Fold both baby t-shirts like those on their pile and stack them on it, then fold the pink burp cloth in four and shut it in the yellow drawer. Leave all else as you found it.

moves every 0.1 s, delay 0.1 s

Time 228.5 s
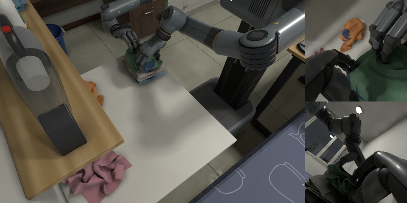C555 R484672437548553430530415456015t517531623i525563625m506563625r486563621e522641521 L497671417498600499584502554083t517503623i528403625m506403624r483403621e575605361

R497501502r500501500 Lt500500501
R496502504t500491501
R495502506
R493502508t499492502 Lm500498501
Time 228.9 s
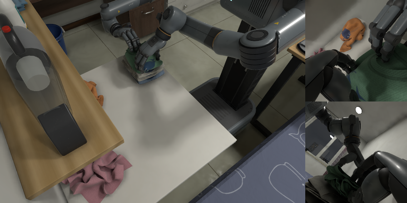C555 R484671438548553430530415457019t518529623i525564625m506564625r486564621e521641521 L497671417498600499584502554084t517504624i528403625m506403624r483403621e575605361

R492502509t499493502r500501500
R492502509
R492503509t498493501
R492502509
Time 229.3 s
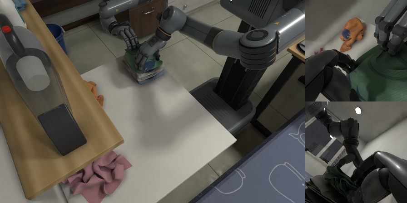C555 R481671441548553430530415457020t518529624i525564625m506564625r486565621e521640521 L497671417498600499584502554083t517503624i528403625m506403625r483403621e575605361

R492501509i500501500m500501500
R492501509501500500500
R492501509501500501500t499493501
R492500509501500501500
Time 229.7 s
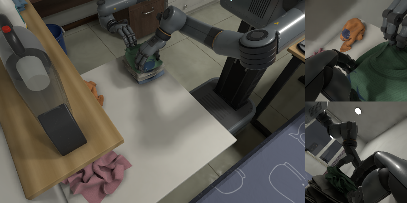C555 R478671445548553430530415456021t517528624i525565625m506565625r486565621e520639521 L497671417498600499584502554084t517503624i528403625m506403625r483403621e575605361

R492499509502500501500t499494501r500501500
R492499508502500501500t500501500
R493498508502500501500t501505499 Lt500500499
R493498508t501506499
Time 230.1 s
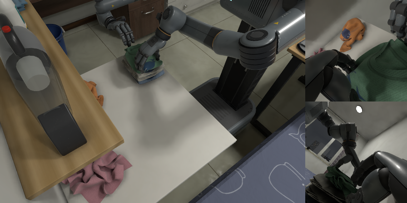C555 R476670449547555431531417454027t516522625i525565625m506565625r486566621e519638521 L497671417498600499584502554084t517503624i528403625m506403625r483403621e575605361

R493498508501500501500
R495499505
hold
Lt500500501
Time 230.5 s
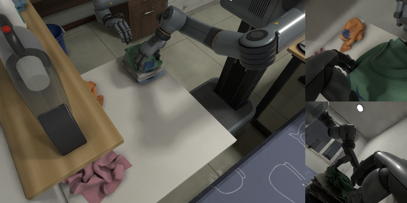C555 R473669453546557432532418453022t517527624i525565625m506565625r486566621e518636521 L497671417498600499584502554084t517504623i528403625m506403625r483403621e575605361

hold
hold
hold
R498502499
Li500500501
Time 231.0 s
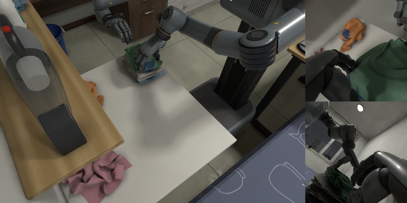C555 R473669453546557432533418453022t517527624i525565625m506565625r486566621e518636521 L497671417498600499584502554084t517504624i528403625m506403625r483403621e575605361

Li500500501
Lt500499500i500501500
Li500498499m500499500r500501500
Lt500495501i500501500m500501500r500505500
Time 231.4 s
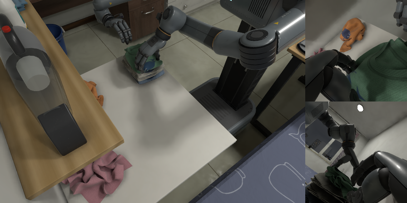C555 R473670453546557432533418453022t517527624i525565625m506565625r486566621e517636521 L497671417498600499584502554084t517504624i528404625m506403625r483403621e575605361

Lt500492501i500503501m500503500
Lt500494501r500504500
Lt500497500i500501500
Ri500501500m500501500 Lt500499500m500502501
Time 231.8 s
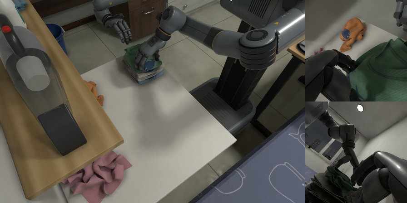C555 R473670452546557432533418453022t517527624i525565625m506565625r486566621e517636521 L496672417498600499584502554079t517500624i528404625m506404624r483408621e575605361

R497499502501500500500 L501501500t500497500i500502500
R495496506502501501500 L501494500r500501500
R493493508503501502500t500499500m500501500 L500488500t500493501i500504501m500504501
R493491508503502502500 L500483500i500504500m500504500r500502500
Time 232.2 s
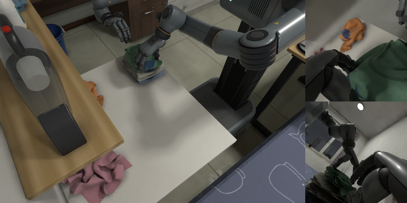C555 R471669454545559433533419451022t517528624i525566625m506566625r486566621e517635522 L497670417500600500584500554076t517498624i528405625m506405625r483409621e575604361

R493490507503502502500i500501500r500501500 L500483501t501492500i500505500m500504499e499489499
R493491507504503502500 L499485501m500503500
R493490506504503503500t500499500i500501500m500501500r500501500 L499488502t500493499i500504500m500503500r500502500
R493489506504503503500m500500499 L499492502t500507499i500499499m500500501r500499500
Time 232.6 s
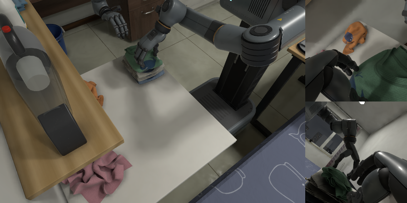C555 R468665457541564435534423445024t517527624i525567625m506567625r486567621e517632525 L496663417500600500584500554062t517489624i527411625m506410625r484410621e575601360

R492487505505504503500t500499500i500501500m500501500r500501500 L497494504m500499500
R492486505506505503500 L495496507500501500500t500506500i500500499m500501500r500501500
R492485504507506504500t500499500i500501500r500501500e502484516 L492497512500502500500t500501500i500502500
R491484502508507504500 L489498516500503500500t499500500m500501500r500500499
